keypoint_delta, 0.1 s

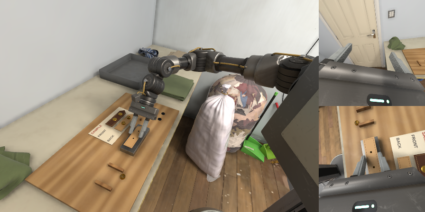R -32 486 452, -23 78 -58, -93 0 38, 35. L -12 125 -184, -95 17 25, 29 40 87, 110. Camera 1400, 8 60 80, 99 -13 0

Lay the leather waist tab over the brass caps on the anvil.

R500506500491500504509500496 L500500500
